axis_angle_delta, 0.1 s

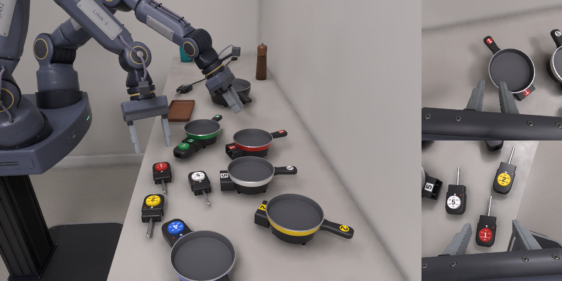R 454 -259 931, 13 -34 -93, -93 -37 1, 70. L 692 -67 948, 52 -18 -84, -33 -95 0, 24. Camera 599 -996 1335, 1 88 -47, 100 -3 -4

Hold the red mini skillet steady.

right position: 0.6 2.1 -1.9; rotation: -0.28 -0.08 -0.96 8.4
left position: 4.0 -1.1 -2.2; rotation: -0.30 -0.84 -0.45 5.5
